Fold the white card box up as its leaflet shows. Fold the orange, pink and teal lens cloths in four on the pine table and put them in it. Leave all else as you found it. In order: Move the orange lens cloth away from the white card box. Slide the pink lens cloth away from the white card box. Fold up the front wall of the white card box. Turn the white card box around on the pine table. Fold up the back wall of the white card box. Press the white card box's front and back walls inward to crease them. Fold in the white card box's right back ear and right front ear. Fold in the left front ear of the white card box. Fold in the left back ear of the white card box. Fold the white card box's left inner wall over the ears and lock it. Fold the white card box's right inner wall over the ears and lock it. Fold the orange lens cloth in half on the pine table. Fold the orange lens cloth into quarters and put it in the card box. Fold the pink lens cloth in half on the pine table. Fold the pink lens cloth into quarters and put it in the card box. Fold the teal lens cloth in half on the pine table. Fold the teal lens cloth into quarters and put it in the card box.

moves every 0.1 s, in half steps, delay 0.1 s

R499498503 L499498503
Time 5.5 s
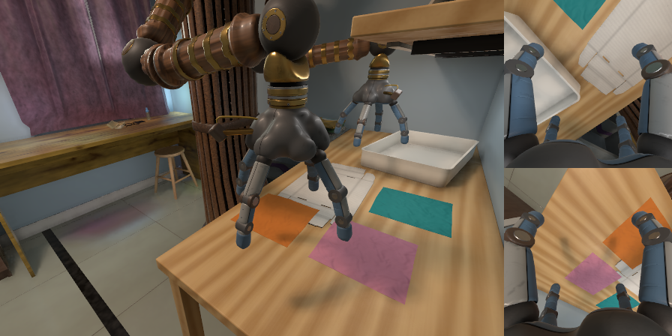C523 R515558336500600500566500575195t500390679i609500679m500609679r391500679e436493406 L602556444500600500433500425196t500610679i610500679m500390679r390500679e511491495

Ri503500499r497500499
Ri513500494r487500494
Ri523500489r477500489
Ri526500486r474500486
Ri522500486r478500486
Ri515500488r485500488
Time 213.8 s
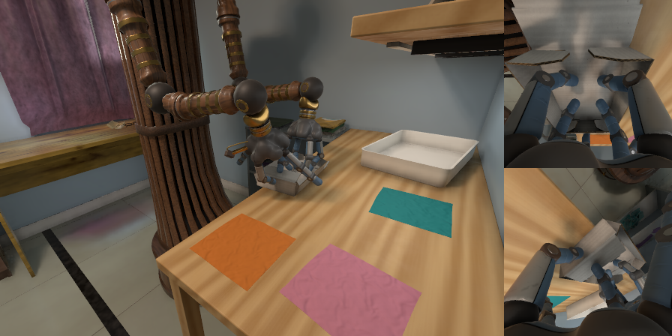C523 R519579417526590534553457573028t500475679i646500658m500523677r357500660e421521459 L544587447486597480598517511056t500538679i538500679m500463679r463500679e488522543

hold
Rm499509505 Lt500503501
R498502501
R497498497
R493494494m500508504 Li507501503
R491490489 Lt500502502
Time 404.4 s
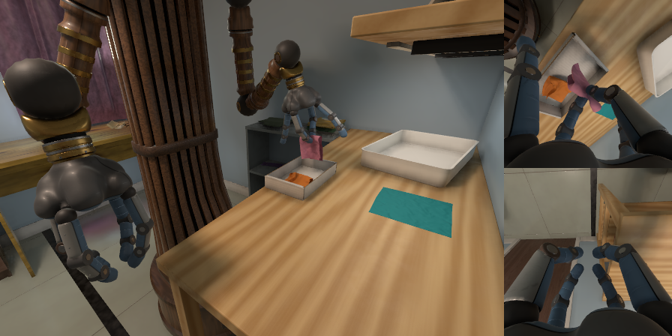C523 R442572320520596483598482510033t500474679i525500679m500526679r474500679e366531411 L553558446532595496562482576000t500508679i623500675m500488678r384500677e495540534

L517526523513498499500
L508530514513498499500
L504534505513498501500
L501540502512498503500
L496538495512498502500
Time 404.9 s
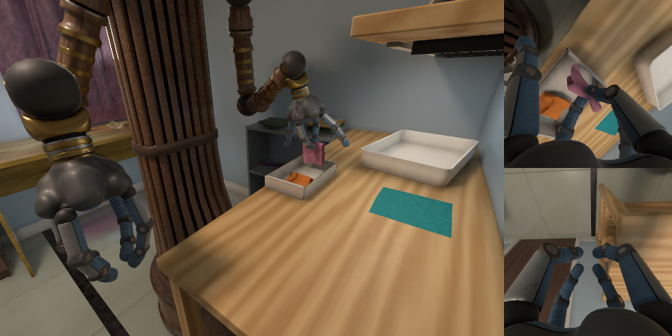C523 R442572320520596483598482510033t500474679i525500679m500526679r474500679e366531411 L556567450531595508561474575000t500508679i623500675m500488678r384500677e496540532

L492534491509498501500
L485530485509498501500
L483526481509498501500
L483524481507500501500
L487524484504500500500
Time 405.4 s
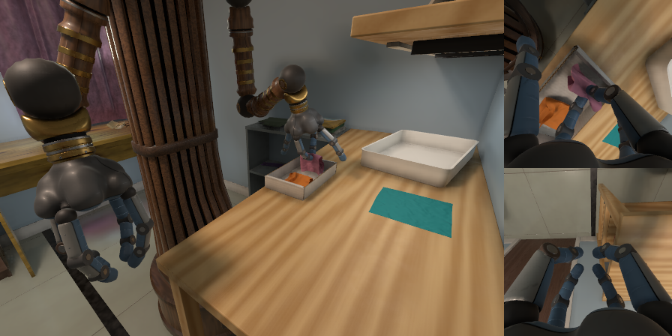C523 R442572320520596483598482510033t500474679i525500679m500526679r474500679e366531411 L553576445530594517560467573000t500508679i623500675m500488678r384500677e496541526

L488524488504498500500
L488524488504498500500
L488522488504500500500
L489520490504500500500
L490518491504500500500
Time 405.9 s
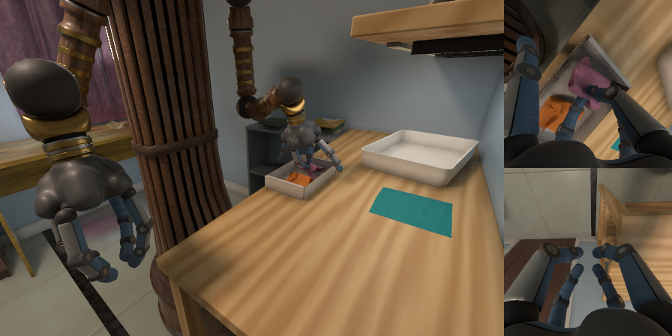C523 R442572320520596483598482510033t500474679i525500679m500526679r474500679e366531411 L550582442530593522559464572000t500508679i623500675m500488678r384500677e495541522

L490514491503500501500
L494508496
hold
hold
hold
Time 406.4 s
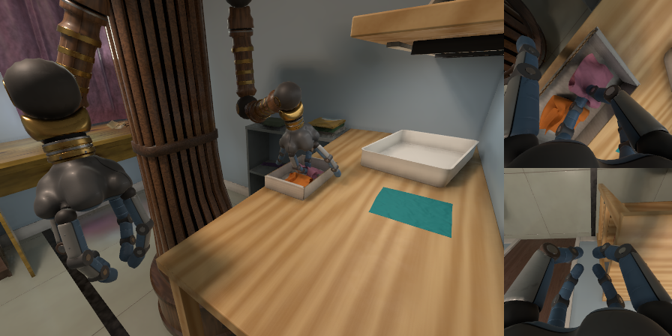C523 R442572320520596483598482510033t500474679i525500679m500526679r474500679e366531411 L548584440530593523559463572000t500508679i623500675m500488678r384500677e495541521

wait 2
Lt500490493i508500495m500514491r497500499
Lt500498497m500505496r486500493
Lt500508500i516500489m500495500r479500488
Lt500511500i520500485m500492501r483500490
L498498501t500512501i516500487m500490502r484500489
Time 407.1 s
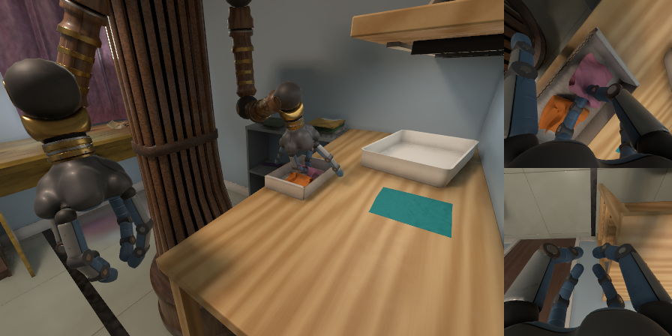C523 R442572320520596483598482510033t500474679i525500679m500526679r474500679e366531411 L548584440530593523559463572005t500512678i633500668m500488677r369500669e495541521

Lt500506501m500494502r488500490
L497498499
L497498497499500498500i505500496
L493496494
L491494493498500496500m500501500
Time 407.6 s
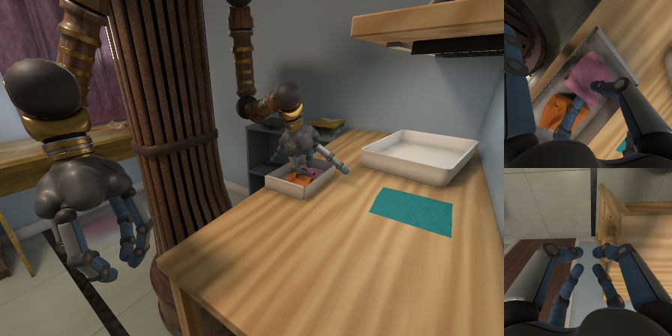C523 R442572320520596483598482510033t500474679i525500679m500526679r474500679e366531411 L547584439530592523559463572021t500520679i644500659m500480679r355500658e495541520

L491492493497500497500i501500499
L491490495493502499500
L491486495489502500500
L491480495487502501500
L495472498485502500500
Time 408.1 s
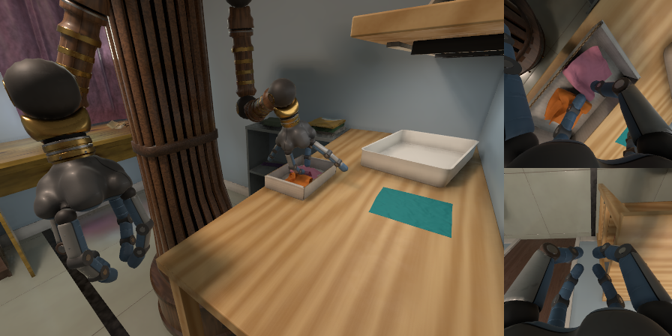C523 R442572320520596483598482510033t500474679i525500679m500526679r474500679e366531411 L545581437532593517559466573020t500520679i646500657m500480679r354500657e495541522

L500468500482504499500e507496532
L506462499480504500500
L512456497478504501500
L517454499477502503500
L520454500480502504500
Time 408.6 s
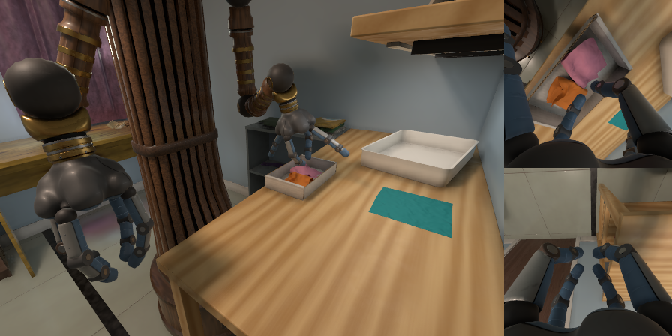C523 R442572320520596483598482510033t500474679i525500679m500526679r474500679e366531411 L546571435532595499562480576020t500520679i646500657m500480679r354500657e496540530

L518460501483504505500
L516466502485504505500
L512474502489502505500
L510480502493500505500
hold
